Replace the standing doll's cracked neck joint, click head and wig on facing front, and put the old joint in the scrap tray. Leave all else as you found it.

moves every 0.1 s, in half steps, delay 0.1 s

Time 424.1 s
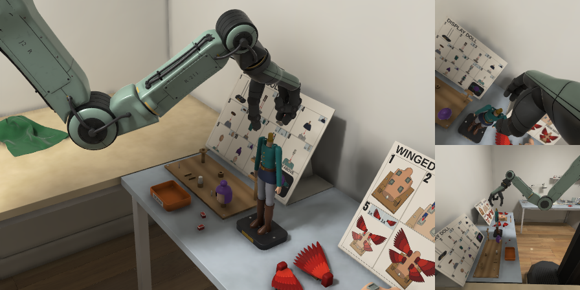C528 R538632526500600500583500556058t519518648i531594650m508595650r487548580e443619494

R500514500t500502500i500499500m500498500
R500528500t500505500i500495500m500495500
R498530501t500508500i500492500m500492500
R498526501t500510500i500490500m500490500
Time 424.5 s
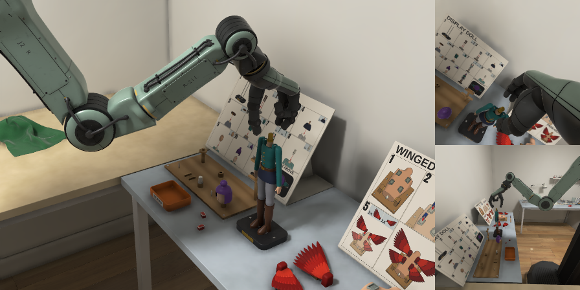C528 R538636526500600500583500556048t519522648i531590650m508589650r487548580e441621494

R500524500t500510500i500489500m500489500
R500520500t500509500i500494500m500495500
R500512500t500503500i500496500m500495500
Rt500502500i500497500
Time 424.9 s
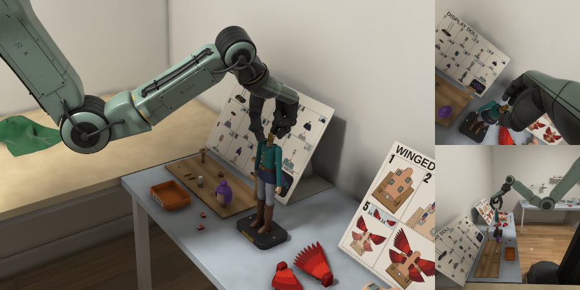C528 R538641526500600500583500556028t519533648i531580650m508580650r487548580e440621493

Rt500502500
Rt500503500m500498499
Rt500500501i500499500m500498500
Rt500502500i500496500m500495500
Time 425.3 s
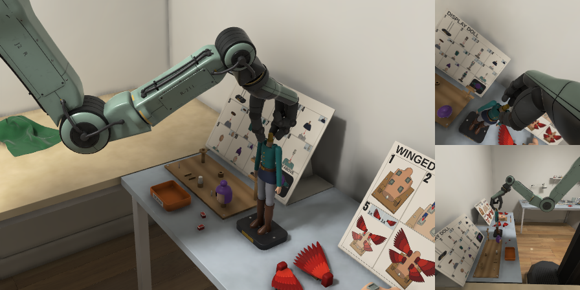C528 R538641526500600500583500556023t520534649i531577650m508576650r487548580e439621493

Rt500504500i500496500
Rt500506500i500495500m500495500
Ri500495500m500495500
Rt500505500i500495500m500495500
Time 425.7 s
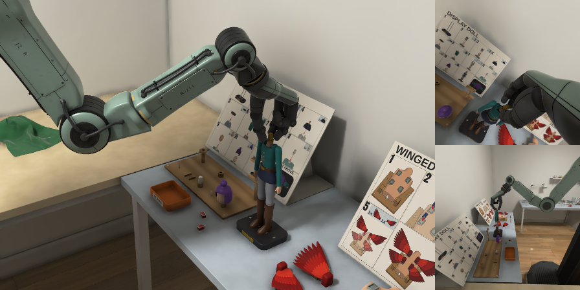C528 R538641526500600500583500556012t520539649i531571650m508570650r487548580e439621493

Rt500505500i500495500m500495500
Rt500505500i500495500m500500499
Rt500505500i500495500
Rt500501499i500498500m500498499
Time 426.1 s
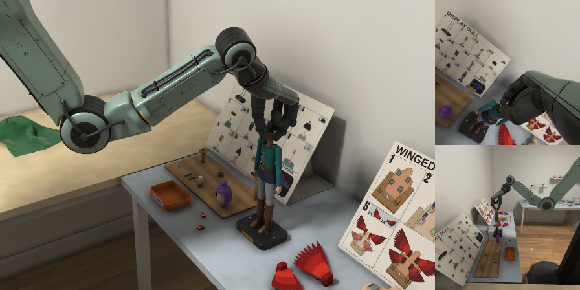C528 R538641526500600500583500556004t520544649i531566650m508569650r487548580e439621493

Rt500504498i499499499m500495499r500500499
Rt500504498m500494498r500500496
Rt500505499i499498499
Rt500505499m500495498r500500496
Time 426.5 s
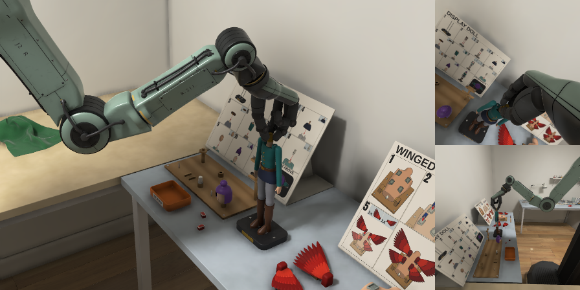C528 R538641526500600500583500556003t520545648i530566650m508569650r487548576e439621493

Rt500506498r500500497
Ri500497499m500494498r500500497
Rr500501497
R498498501r500501497
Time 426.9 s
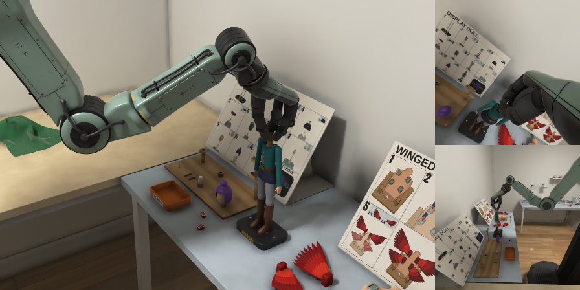C528 R538641526500600500583500556002t520546648i531565650m509569651r487549572e439621493

R498486501r500501497
R496472501
R487460505r500501498
R475460514
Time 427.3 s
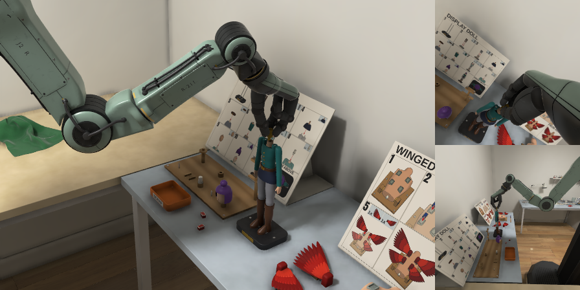C528 R537635526500600500583500556001t520546648i531565650m509568650r487550569e441621494

R451470528r500501498
R428486541
R415500548
R412510549
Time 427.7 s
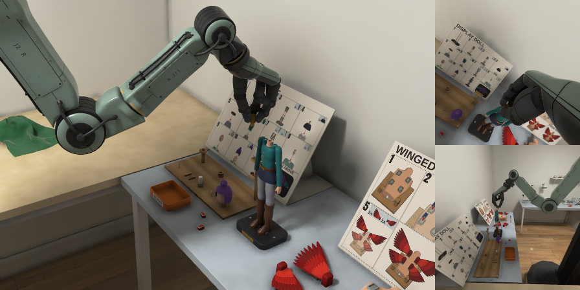C528 R523632534501600500583499556001t520546648i531565650m509568650r487551567e432624496

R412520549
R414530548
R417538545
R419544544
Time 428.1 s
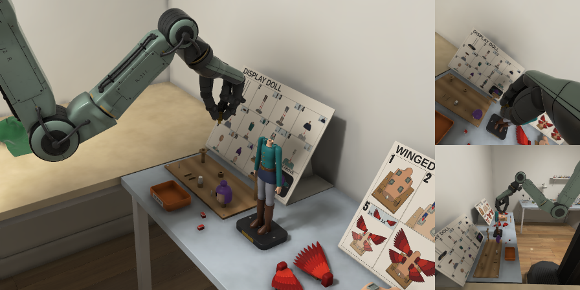C528 R504638545501600500583500556001t520546648i531565650m509568650r487551567e416629496

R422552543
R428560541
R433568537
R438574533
